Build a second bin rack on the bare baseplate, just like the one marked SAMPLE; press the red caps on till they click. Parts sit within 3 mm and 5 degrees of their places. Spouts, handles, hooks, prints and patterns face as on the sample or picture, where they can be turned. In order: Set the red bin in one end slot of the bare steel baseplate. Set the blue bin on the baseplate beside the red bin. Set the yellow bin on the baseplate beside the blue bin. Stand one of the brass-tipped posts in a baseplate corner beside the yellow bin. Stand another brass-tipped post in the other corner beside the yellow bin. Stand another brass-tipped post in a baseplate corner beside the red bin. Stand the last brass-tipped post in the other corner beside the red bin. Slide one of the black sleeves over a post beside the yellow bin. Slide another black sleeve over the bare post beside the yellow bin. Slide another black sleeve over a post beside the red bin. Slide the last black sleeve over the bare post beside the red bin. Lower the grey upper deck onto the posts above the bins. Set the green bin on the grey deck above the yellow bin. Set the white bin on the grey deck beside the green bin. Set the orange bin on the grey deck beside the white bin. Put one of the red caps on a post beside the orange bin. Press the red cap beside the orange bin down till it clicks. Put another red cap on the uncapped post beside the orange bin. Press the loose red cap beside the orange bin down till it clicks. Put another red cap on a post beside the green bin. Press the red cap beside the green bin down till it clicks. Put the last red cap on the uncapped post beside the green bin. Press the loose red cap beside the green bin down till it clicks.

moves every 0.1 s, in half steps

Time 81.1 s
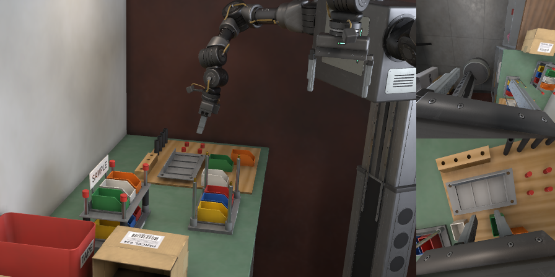C519 R499673760476597504515500599038e533568804 L576581557500600500405500533110e634502536

R443524603502522506500
R444526605500520507500e519496516
R444526605500520507500e511500509
R444526605502520506500
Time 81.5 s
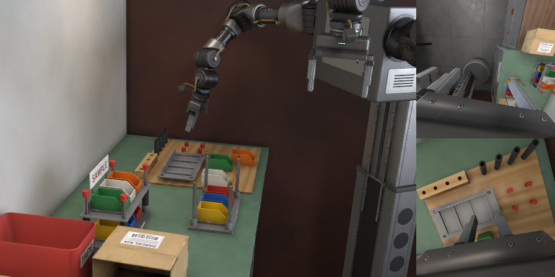C519 R488679781473596508529500596038e538568807 L576581557500600500405500533110e634502536

R445526604502520506500
R444524602503520508500
R444524602503522508500
R444526602505522507500
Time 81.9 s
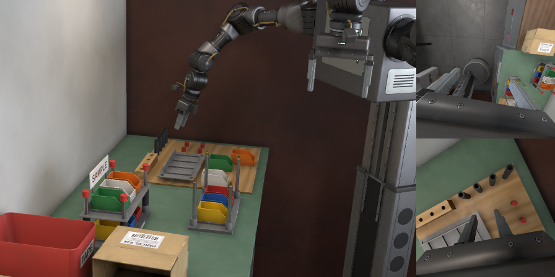C519 R477684802471595513542500591038e537571806 L576581557500600500405500533110e634502536

R444526602503520505500
R444526602503520505500
R446524598503520505500
R459520577503516505500
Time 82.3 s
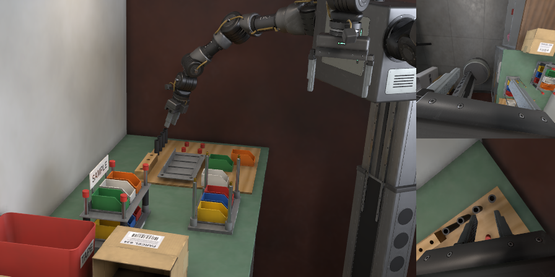C519 R466689823470594519554500584038e531580799 L576581557500600500405500533110e634502536

R472514554502512503500
R485508527
R494502509501502502500
hold
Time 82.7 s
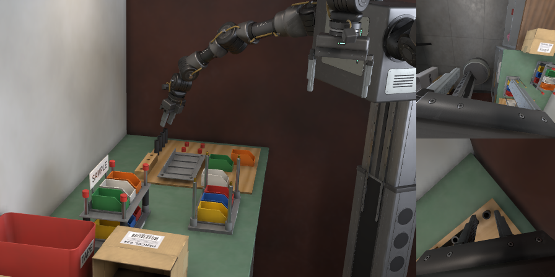C519 R462691831470593522559500581038e528587793 L576581557500600500405500533110e634502536

hold
hold
R500516500
R499532498
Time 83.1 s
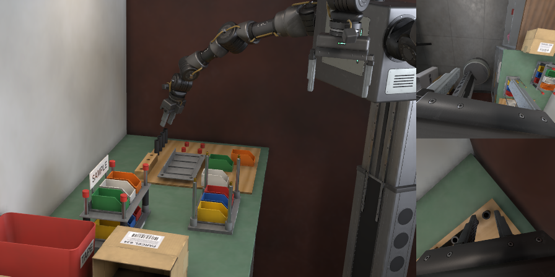C519 R462692831470593522559500581038e528588792 L576581557500600500405500533110e634502536

R501540497
R499534498
R502520499
R502508499
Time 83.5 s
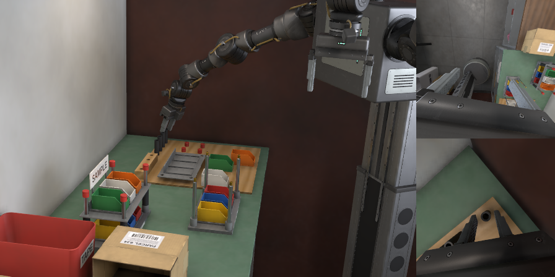C519 R462698830470593522559500581038e528597786 L576581557500600500405500533110e634502536

hold
R500500500500500500462
hold
hold
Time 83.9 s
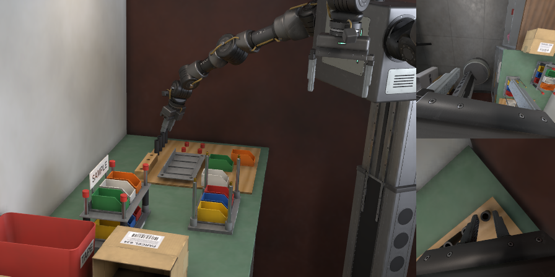C519 R462698830470593522559500581024e528598786 L576581557500600500405500533110e634502536

hold
hold
hold
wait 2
R500480500
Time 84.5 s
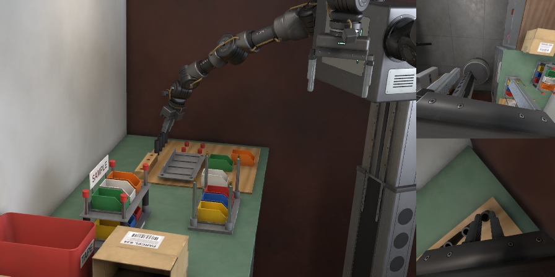C519 R462698830470593522559500581019e528598786 L576581557500600500405500533110e634502536

R500456500
R500426500
R504412492e509398559
R509408464500494500500
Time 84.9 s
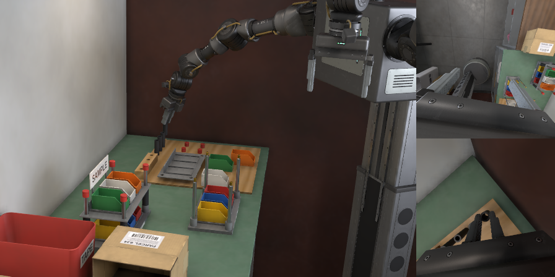C519 R462686830469593522559500581019e529582796 L576581557500600500405500533110e634502536

R515422431500488500500
R519444404500484500500
R520462389499480498500
R521478383499480498500
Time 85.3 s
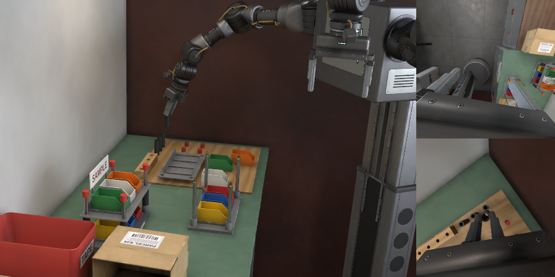C519 R466674813467592519550500586019e535568805 L576581557500600500405500533110e634502536

R522484380499480498500
R523486382500480500500
R524484381500480500500e489490491
R525484382500480500500e481492484
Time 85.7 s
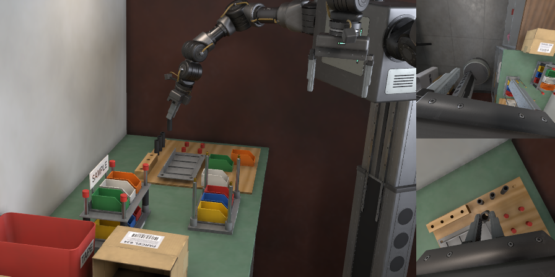C519 R470670789465592515538500593019e535566805 L576581557500600500405500533110e634502536

R523486382499480498500e474494477
R523486382499480498500e468494471
R523486382499480498500
R523486382500480500500
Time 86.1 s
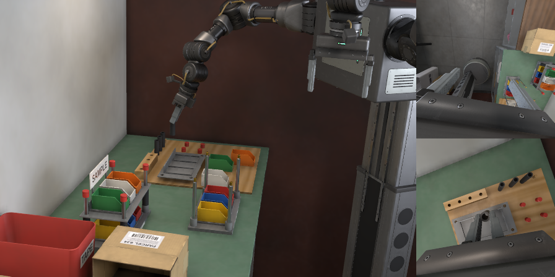C519 R474667766464593509525500597019e529565800 L576581557500600500405500533110e634502536

R524484381500480500500
R525484382500480500500
R524484384500480500500e453498435
R524484381499480498500e450494425
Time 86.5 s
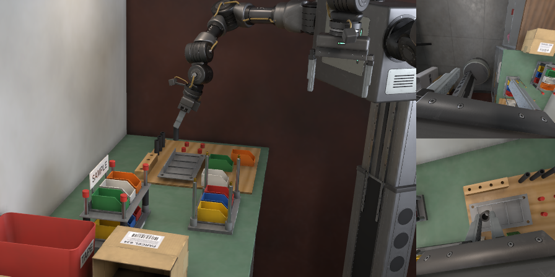C519 R478664742462593504511500599019e520565789 L576581557500600500405500533110e634502536

R524484381499480498500e451494419
R524486381500480500500e452498417
R525486382500480500500e457500410
R525484382500480500500e460496404
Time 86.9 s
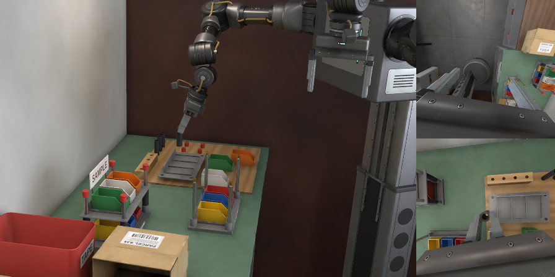C519 R483661718462593499497500600019e510565772 L576581557500600500405500533110e634502536

R525484382500480500500e465494397
R524484384500480500500
R523484382500480500500
R524484381499480498500
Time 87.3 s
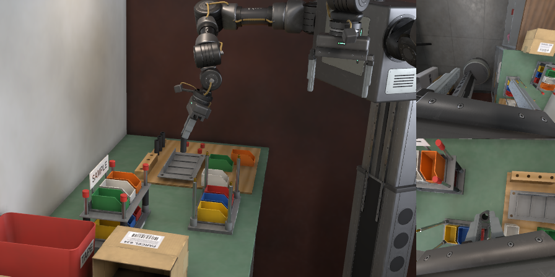C519 R487658695463593494483500599019e503564752 L576581557500600500405500533110e634502536

R527484381500480500500
R527484384500480500500e495490394
R525484382500478500500e500488395
R525484382500480500500
